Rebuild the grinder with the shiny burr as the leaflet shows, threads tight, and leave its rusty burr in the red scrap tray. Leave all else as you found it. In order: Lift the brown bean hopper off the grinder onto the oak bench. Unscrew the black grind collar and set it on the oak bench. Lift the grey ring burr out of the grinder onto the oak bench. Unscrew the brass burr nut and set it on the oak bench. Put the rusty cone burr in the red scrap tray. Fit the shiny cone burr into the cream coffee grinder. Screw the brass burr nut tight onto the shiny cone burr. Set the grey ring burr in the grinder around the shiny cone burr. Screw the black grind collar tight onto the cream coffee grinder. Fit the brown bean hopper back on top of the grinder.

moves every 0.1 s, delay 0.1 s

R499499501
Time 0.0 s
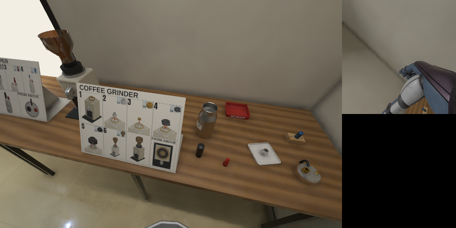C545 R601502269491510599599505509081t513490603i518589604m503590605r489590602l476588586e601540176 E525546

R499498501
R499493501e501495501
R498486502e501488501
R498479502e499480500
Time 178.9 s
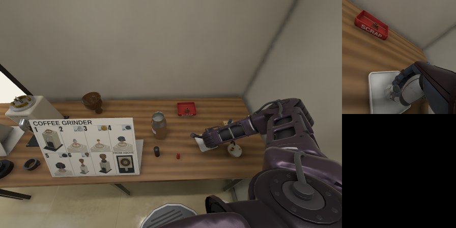C551 R549675341500600500547500588013t512523604i520548606m505550606r492533550l482533545e578579306 E478551

hold
Ri499493497r500501498l500501499
R499498500
R499495500
R499488500501500500500t502512497m500496498r500501499l500501499
R498480500502499500500e506488500
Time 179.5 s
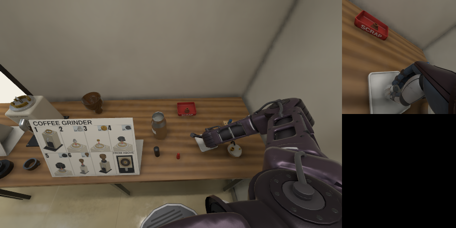C551 R549674341500600500547500588013t512523604i521547606m505550605r492534548l482534544e579578306 E478551

R496472503504497499500
R492465507507495498500t503513496i498492497m500495497r499501499l500501499
R489460510510492497500t503515496i498491497
R486458512513490496500
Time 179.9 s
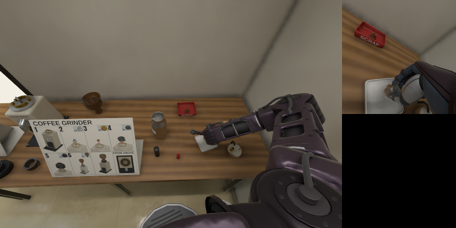C551 R547662343502600507542493590012t512523604i521548606m505549605r492535547l482535543e583572305 E478551

R485457514514488496500t502514496r500501500
R484456514515488496500i497490496e506487498
R485456515515488496500e506487498
R485457514515488496500e504489498
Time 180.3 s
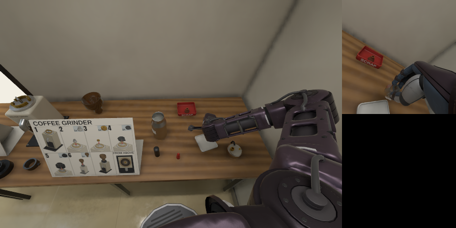C551 R541645349505596527527473592012t513524604i521548606m505549605r491536547l482535542e585567304 E478551

R485458515516488496500
R485457515516488496500
R484457515515488496500
R485457514515488496500
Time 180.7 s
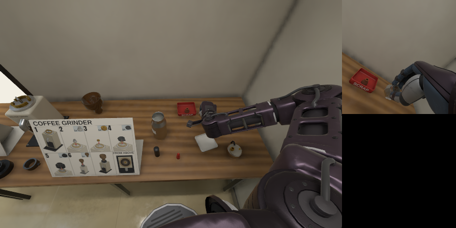C551 R536630356504589545512455589012t512524604i521548606m505549605r491536547l482535542e587564303 E478551

R485457515516488496500
R485457514516488496500e505490496
R486459514515489496500e504490497
R487463513513490496500m500496499e504491497
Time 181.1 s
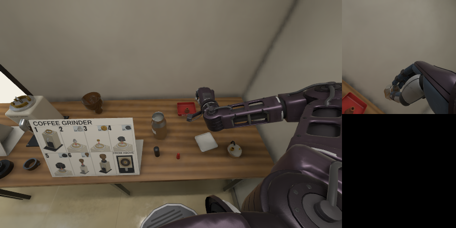C551 R530611363499576564493436576012t512524604i521547606m505549604r491536547l482535542e590560301 E478551

R490471510511492497500
R493479507508494498500
R495488503504496499500
R497495501
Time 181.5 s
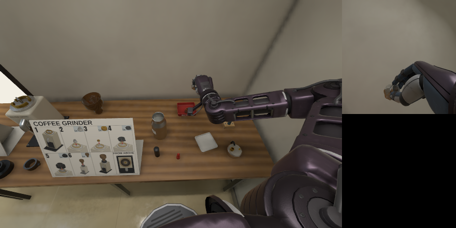C551 R526600367495567574483427566012t512524604i521547606m505549605r491536547l482535542e591559300 E478551

hold
hold
hold
R500499499501500500500
hold
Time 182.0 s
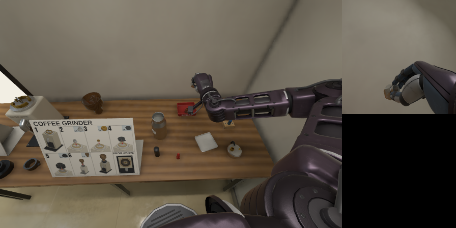C551 R526599368495567574482426565012t512524604i521547606m505549605r491536547l482535542e591559300 E478551

B501503500
B503508500
B506514500
B509520500
